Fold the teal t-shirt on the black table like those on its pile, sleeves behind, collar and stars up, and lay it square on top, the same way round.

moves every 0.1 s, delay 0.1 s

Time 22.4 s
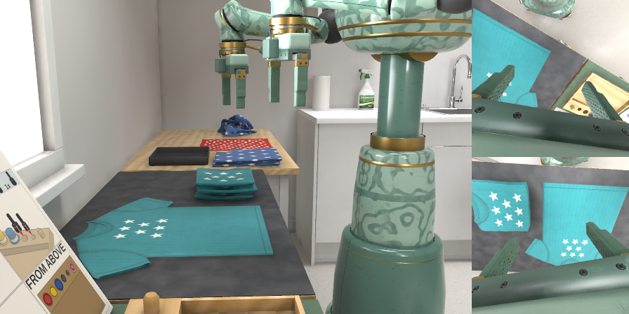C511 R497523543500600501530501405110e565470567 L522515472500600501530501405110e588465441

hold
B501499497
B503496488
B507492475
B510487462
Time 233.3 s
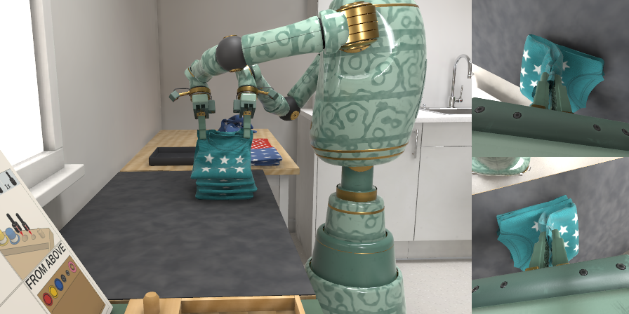C511 R507551593496592460504460408007e546534666 L474550592507592462498539592007e496486546

R502484482 L502484482
R502485482498500500500e491494486 L502485482499500499500
R502485482e492495485 L502486482498500499500
R502486482498500500500 L502486483
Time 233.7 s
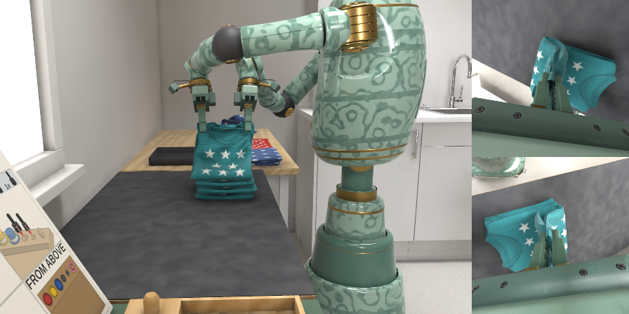C511 R507545585496591459504459409007e542531660 L474544585508591460498540592007e495481538

R502487483 L501486484498500499500
R502487483499500500500 L501487484
R502488483498500500500 L502488484498500500500
R502489484 L502489484
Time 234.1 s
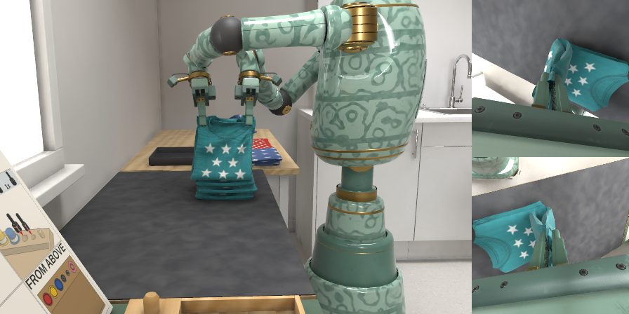C511 R508540578496590457504457410007e538528655 L475539578508591458498542591007e494477532

R501489484 L501490485
R501490485499500500500 L501490486499500500500
R501491485e498497486 L501491486498500499500
R502492487499500500500 L501492487
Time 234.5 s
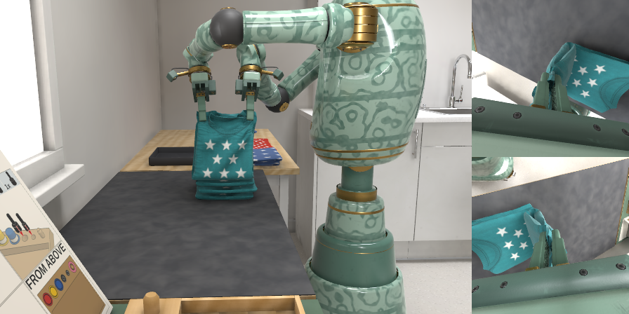C511 R508535571496590456504456410007e536525650 L475534571508590457498544590007e495473527

R502492488 L501492489
R501493489499500500500 L501493490499500500500
R501495491 L501495491
R501497495499500501500 L501497494
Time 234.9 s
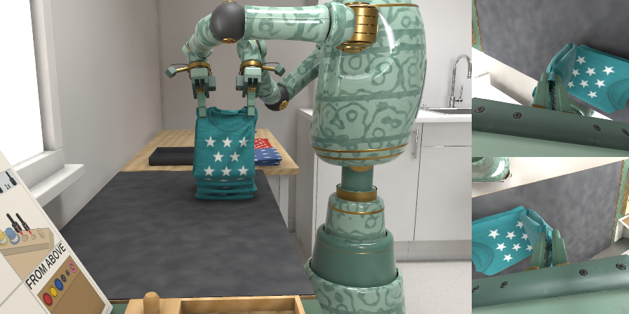C511 R509533566497589455504455411007e535523646 L475532567508589456498545590007e495471523

hold
R501499500499500500500
hold
hold
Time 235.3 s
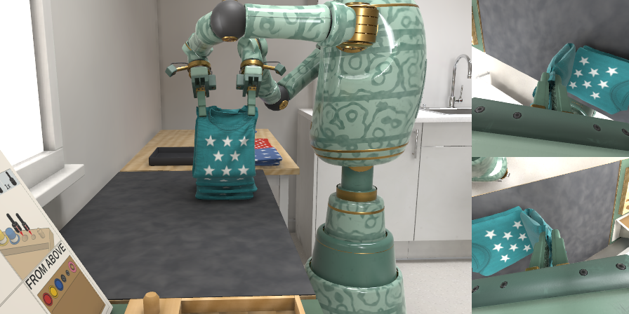C511 R509532566496589454505454411007e535524646 L475532566508589456498545589007e495470523

hold
hold
hold
hold
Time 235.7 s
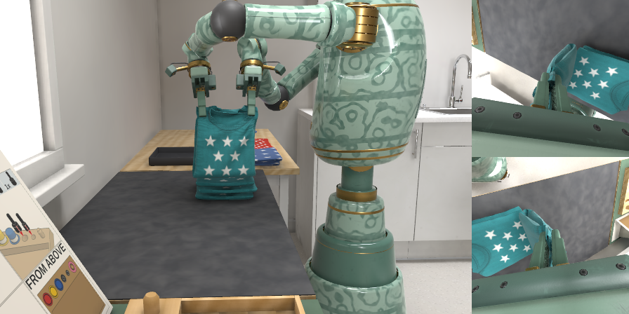C511 R509532566496589454504454411007e535524646 L475532566508589456498545589007e495470523

hold
hold
hold
hold
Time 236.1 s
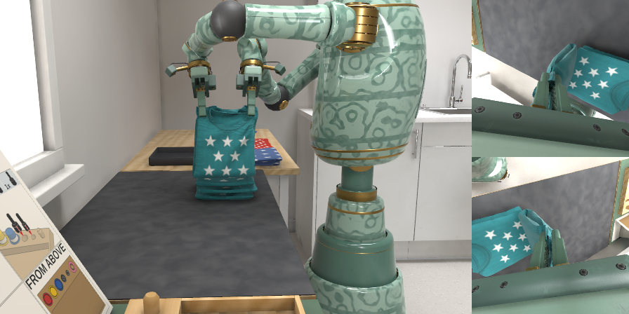C511 R509532566496589454504454411007e535524646 L475532566508589456498545589007e495470523

R500502500 L500501501
R500505500 L500504501499500500500
R500507501 L500506502
R501507503 L500506502
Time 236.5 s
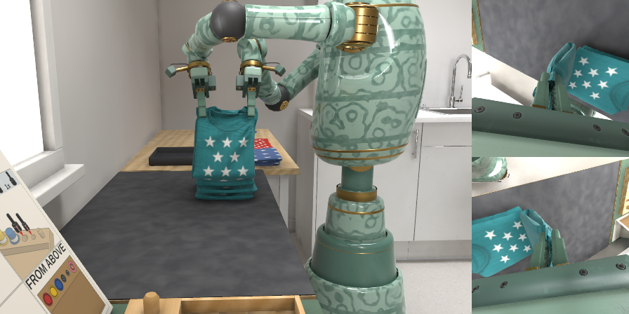C511 R509534566496589454504454411007e536525646 L475533566508589455498545589007e495471524

R501506504501500500500 L500505503
R500506505 L501505505
R500506506 L501506507
R500506509 L500506508
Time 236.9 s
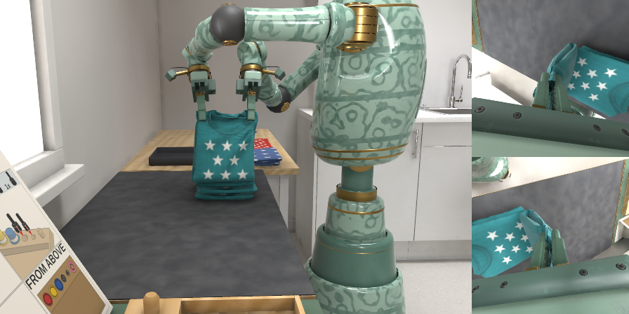C511 R509537567496589455504455411007e537526648 L475535568508589455498545589007e495473526

R500505511 L500505510
R500505513501500500500e505505508 L500505513501501501500
R500505514 L500506514
R500506514 L500506513
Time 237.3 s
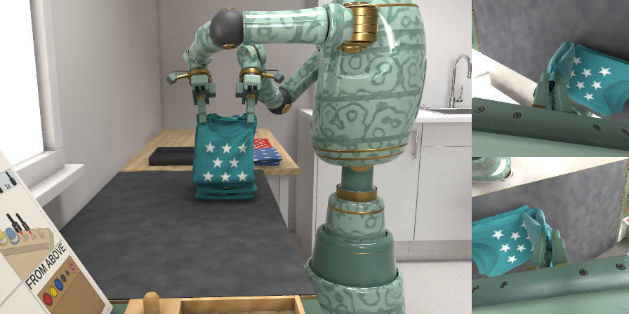C511 R509539573496590456505456410007e539528651 L475538573507589456498545590007e495476530

R499508514501500500500 L499507513501500500500
R499508514 L499508513
R500509513501500500500 L500509512
R500510513 L500509512
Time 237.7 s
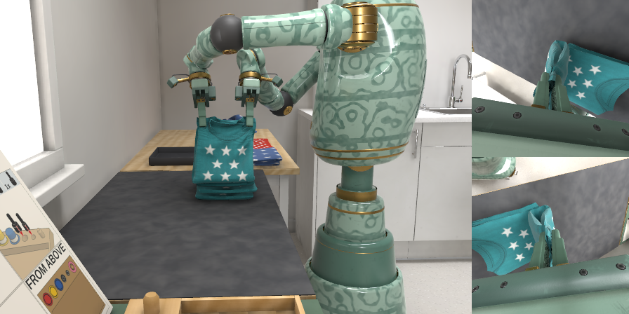C511 R508542578496590457505457410007e541530656 L475541578508590456498544590007e495479535

R500511513501500500500 L500510513501500500500
R500511513501500500500 L500511513
R499511513 L499512512501500501500
R499512513501500500500e510508507 L500512512501500501500
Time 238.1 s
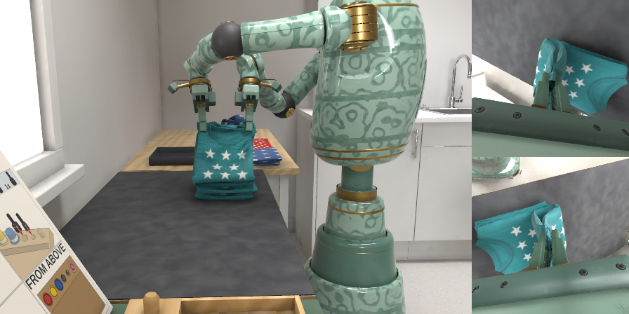C511 R508547583496591458505458409007e544532661 L474546583508590457498543590007e495483540

R500513513 L500512512
R500512512502500500500 L500512512501501500500
R499512513 L499512512502501500500
R499512513 L499512513
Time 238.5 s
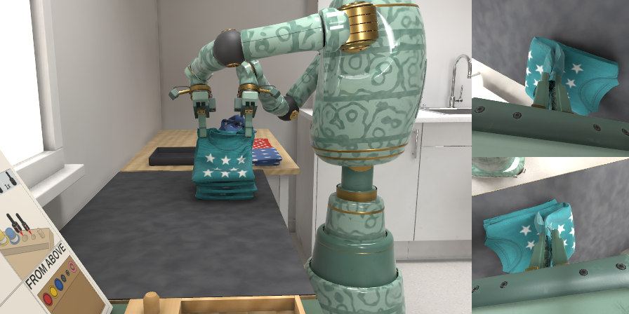C511 R507552589496591459505460409007e547535664 L474551588508591459498542591007e496487545

R499512513501501501500 L500513512501500500500
R500512513 L500512513
R499512513501500500500 L500512512501500500500
R499512512 L499511512502500501500
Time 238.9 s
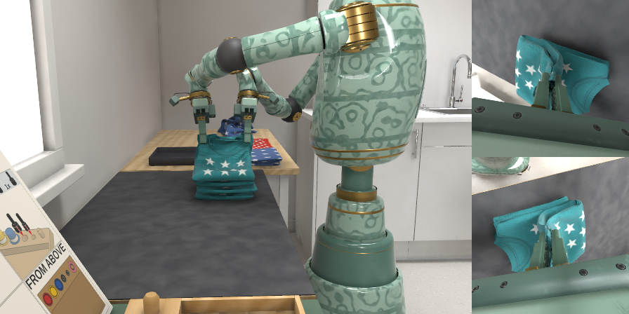C511 R507557594495592460504461408007e551537667 L474556593508591460498540591007e498491551

R499512512502500500500 L499512511
R500512511 L499511510
R500511509e509505503 L500511509501500500500
R500511508501500500500e509505501 L500510508
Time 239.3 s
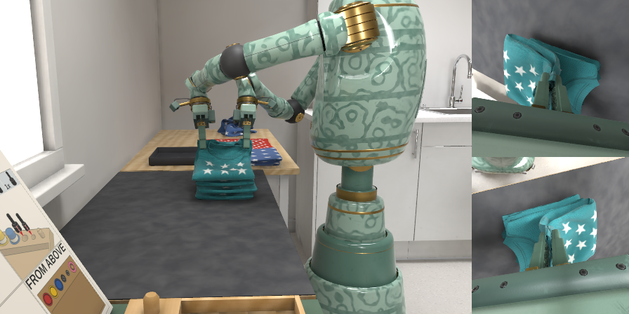C511 R507563599496592462505462407007e554539670 L473561598508592462498539592007e500495556

R499510507 L500510507
R500510506 L500510506501500500500
R500509506 L500509505
R500508505501501500500 L500508504501501501500
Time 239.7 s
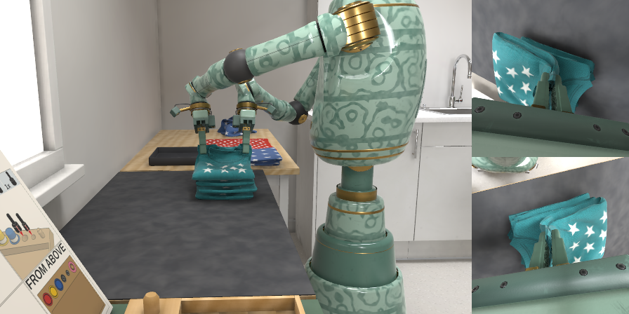C511 R506567602496593463505463407007e557540671 L473566601508592463497538593007e503497560

R500508504 L500508504
R500508503501500500500 L500507504501500500500
R500507503 L500506504
R500505503 L500506503
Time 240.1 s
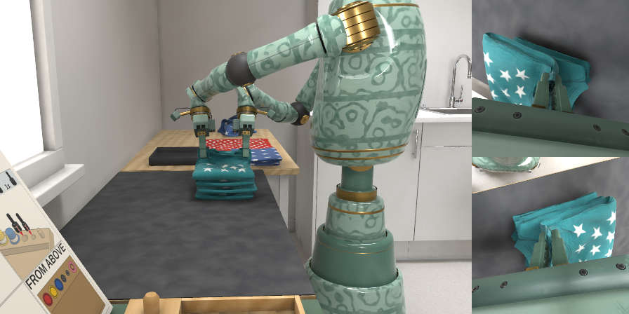C511 R506570604496593464504464407007e559540671 L473569602508593464497536593007e504499562

R500503502
hold
hold
hold
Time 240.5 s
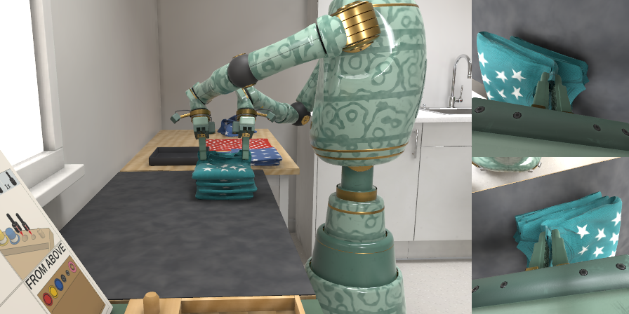C511 R506572604496593464505464407007e559541671 L473570603508593464498536593007e505500563

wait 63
R500500500500500500509 L500500500500500500510
R500500502 L500500502
R500500504500500500509 L500500504500500500508
R501500505 L500500506
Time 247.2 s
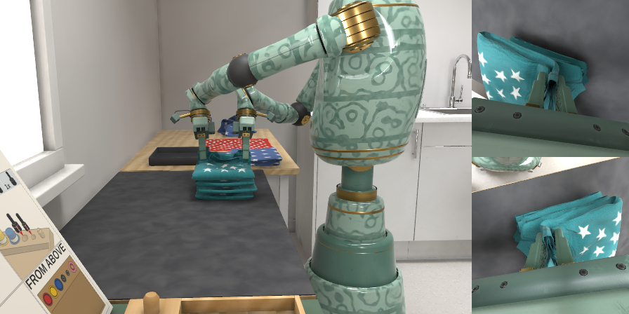C511 R506572605496593464505464407025e559540672 L473571604508593464497536593025e505500564

R501500505500500500509 L501500506500500500510
R500500505 L501500505
R500501505500500500508 L500500505500500501508
R500501506 L500500506
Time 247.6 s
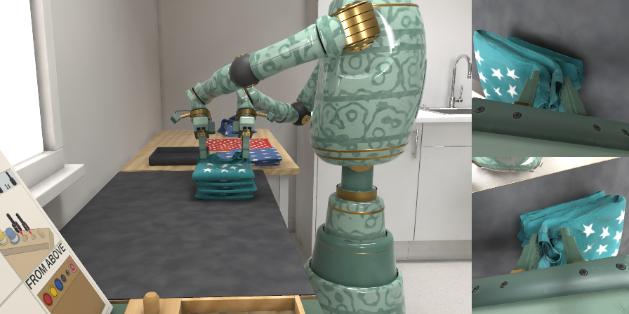C511 R506572607496593464505464407042e560540674 L473571606508593464497536593043e507500568

R501500506 L500500505
L500500504
L500500501
hold
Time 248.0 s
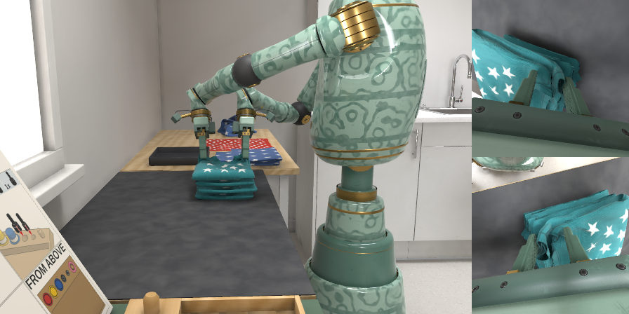C511 R506572609496593464504464407042e560540675 L472571608507593464497537593043e508500570

hold
R500500500
hold
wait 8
R500500502502500500510 L500500502502500500510
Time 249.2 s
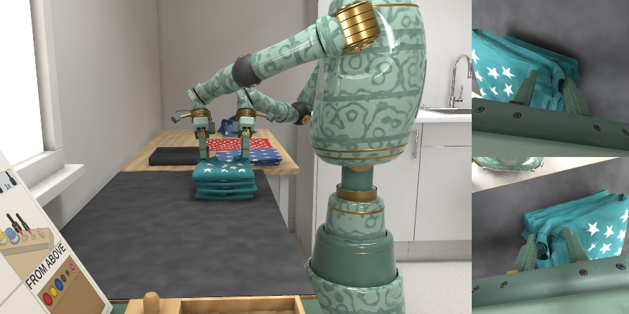C511 R506572609496593464505464407042e560540675 L472571608507593464497536593043e508500570

R500501504503500500500 L500501504503500500500
R500502506504500500500 L500502506504500500500
R500502507505500500500 L500502507505500501500
R500502508505500500500 L499502508506500501500
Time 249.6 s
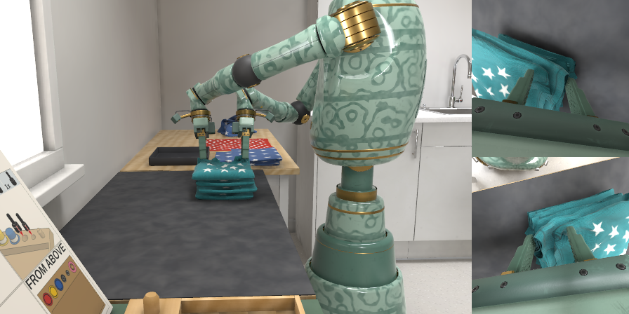C511 R506573611496595469505469405052e559540675 L472572610507595469497531595053e508500569

R500502508505500500500 L499502508506500501500
R500502508505500500500 L500502508505500501500
R500502508505500500500 L500502507505500501500
R500502507505500499500 L500502506504500500500
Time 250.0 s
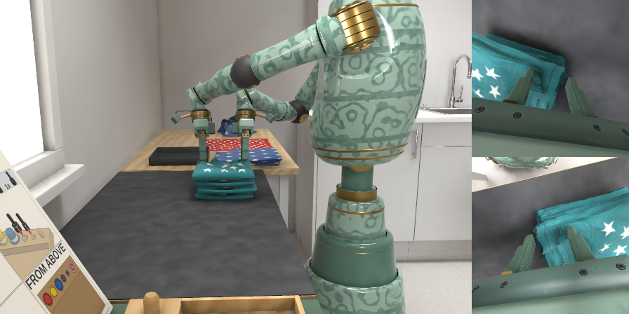C511 R506574615496597477505477403052e558539676 L472573614505597477497523597053e507501567

R500501506504500499500 L499502505504500500500
hold
R501500501
L501499500
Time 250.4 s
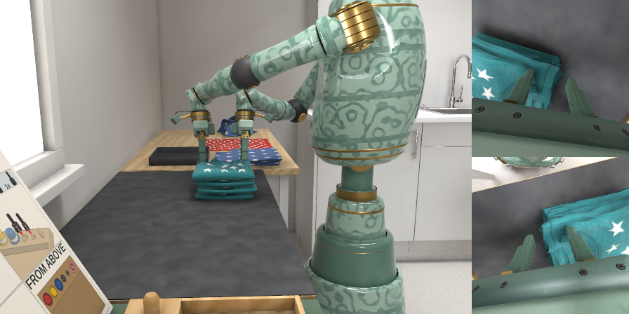C511 R505574616497598479504479402052e557538677 L472573615506598480497520598053e507501567

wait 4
R501500502501500500500 L501500502501500500500
R500500504503500501500e501501499 L501500505503500500500
R500500506504500501500 L500500507504500501500
R500500507505500500500 L500500507505500501500
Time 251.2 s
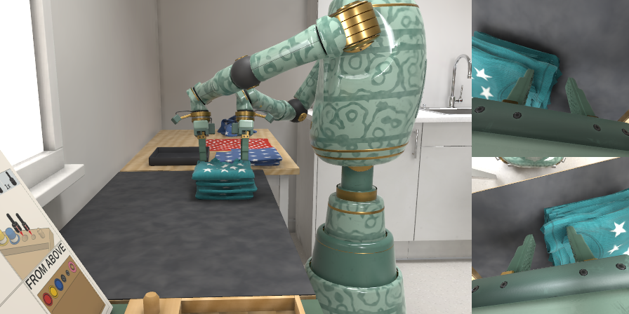C511 R505574617496598482505482402052e557538677 L472573616505598482497518598053e507501566

R500500508505500500500 L500500508505500500500
R500500508505500500500 L500500508505500500500
R501500507504500500500 L500500507504500500500
R501500506504500500500 L501500506503500501500
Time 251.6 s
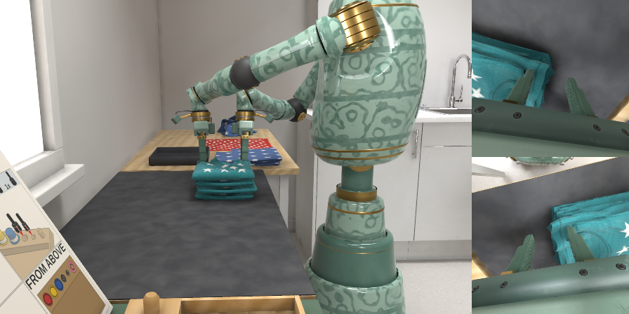C511 R505575620496599489505489401052e556537678 L472574619505599489497511599053e506501566

L500500503502500501500
L500500501
hold
hold
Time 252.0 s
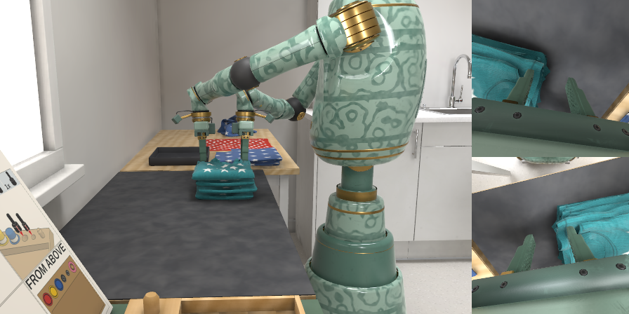C511 R505575622496600491505491400052e556537678 L472574620504600491496509600053e506502565

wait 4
R500500502 L500500502501500500500
R500500504501501500500 L500500504
R500500506502501501500 L501500506502500500500
R500500507503500501500 L500500507503500500500
